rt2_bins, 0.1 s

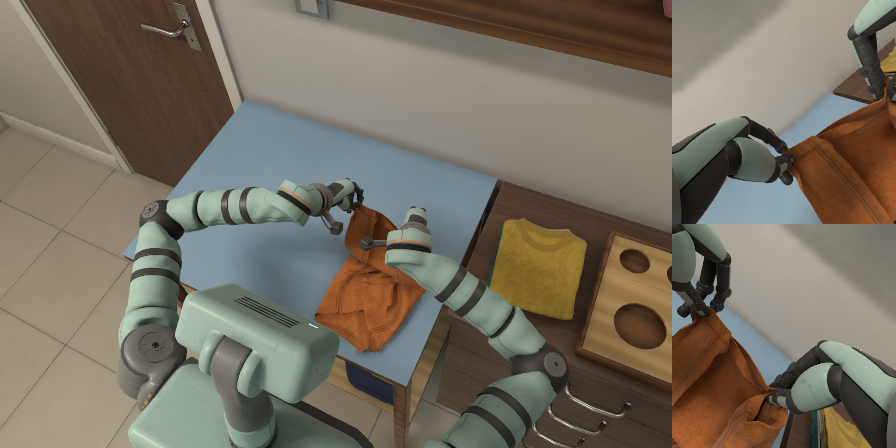R 576 -29 165, 16 18 -97, 98 4 17, 0, tips 12 33 105, 18 41 105, 3 40 107. L 584 103 166, 16 -19 -97, -98 6 -17, 0, tips 16 -49 99, 17 -56 104, 4 -32 102. Base. Camera 16 -251 1125, 45 32 -83, 46 -89 -10

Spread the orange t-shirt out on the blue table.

0 128 128 128 128 128 128 254 128 128 128 128 128 128 128 128 128 128 128 128 128 128 128 255 128 128 128 128 128 128 128 128 128 143 127 128
